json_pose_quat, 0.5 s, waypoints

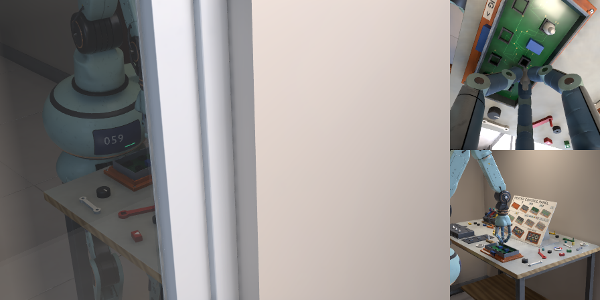R 318 14 82, 0 1 -100, 97 22 0, 8, tips 0 -12 146, 11 6 146, -10 6 147. Base. Camera 1956 -633 905, -80 41 -44, 47 88 -4
{"arm": {"position": [0.318, 0.014, 0.082], "rotation": [0.003, -0.623, -0.783, -0.004], "gripper": 0.008, "thumb": [0.000, -0.012, 0.146], "index": [0.011, 0.006, 0.146], "middle": [-0.010, 0.006, 0.147]}, "base": [0.000, 0.000, 0.000]}

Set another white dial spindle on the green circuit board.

{"arm": {"position": [0.318, 0.014, 0.064], "rotation": [-0.002, -0.622, -0.783, -0.004], "gripper": 0.000, "thumb": [0.000, -0.006, 0.143], "index": [0.004, 0.001, 0.142], "middle": [-0.001, 0.002, 0.142]}}
